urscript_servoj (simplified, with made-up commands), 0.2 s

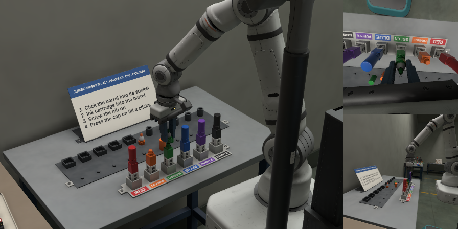R joints -25 13 127 0 40 -169, 418 165 137, 1 0 -100, -24 97 0, 23. Torso joints 490. Base. Camera -820 907 1036, 74 -45 -49, -52 -85 -1
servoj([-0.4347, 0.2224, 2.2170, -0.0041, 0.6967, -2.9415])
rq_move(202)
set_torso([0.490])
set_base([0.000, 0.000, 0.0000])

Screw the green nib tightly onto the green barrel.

servoj([-0.4346, 0.2368, 2.2229, -0.0041, 0.6760, -2.9408])
rq_move(215)
